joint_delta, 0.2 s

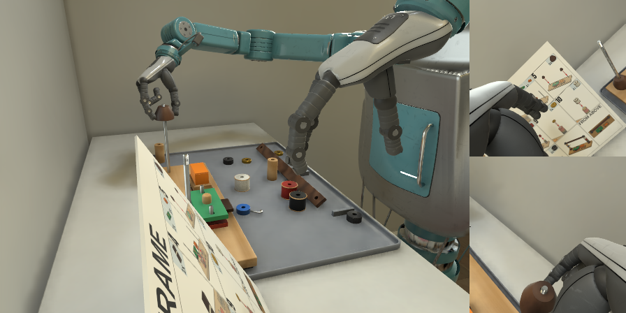R joints 103 45 -81 72 105 -59 11, 654 -211 185, -15 39 -91, 94 35 -1, 28, tips 15 16 125, 14 73 125, 6 45 63. L joints 131 70 -93 119 82 -82 50, 502 306 257, 0 0 -100, -100 0 0, 96, tips 15 12 123, 21 -106 124, 4 -106 125. Torso joints 209. Base. Camera 709 595 384, -26 -89 -37, -96 28 -1

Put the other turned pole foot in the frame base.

R458504496508490539487485t501515498i502486497m500500500 L499500499500499501500500 T501 B500500500
